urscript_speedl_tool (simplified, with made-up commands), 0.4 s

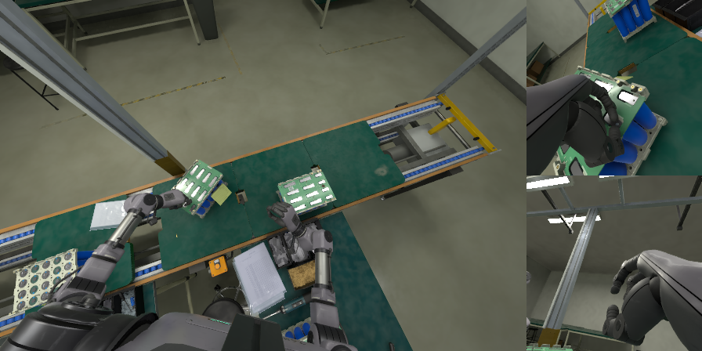R 15 722 131, -86 24 46, -4 -92 40, 7, tips 16 31 108, 22 62 109, 5 43 74, -11 40 66, -27 38 59. L -401 882 182, -1 100 -2, -86 -2 -51, 0, tips 16 -36 108, 22 -57 109, 5 -43 74, -11 -40 66, -27 -37 59. Base. Camera 1829, 0 93 36, 100 0 0

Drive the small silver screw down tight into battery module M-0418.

right: speedl(in_tool([0.000, 0.000, 0.000, 0.00, 0.00, 0.00]), a=5)
right: rq_move(236)
right: set_thumb([0.000, 0.000, 0.000])
right: set_index([0.000, 0.000, 0.000])
right: set_middle([0.000, 0.000, 0.000])
right: set_ring([0.000, 0.000, 0.000])
right: set_little([0.000, 0.000, 0.000])
left: speedl(in_tool([-0.001, 0.009, 0.001, 0.01, -0.01, -1.63]), a=5)
left: rq_move(254)
left: set_thumb([-0.003, 0.002, 0.002])
left: set_index([0.000, 0.000, 0.000])
left: set_middle([0.000, 0.000, 0.000])
left: set_ring([0.000, 0.000, 0.000])
left: set_little([0.000, 0.000, 0.000])
set_base([0.000, 0.000, 0.000])
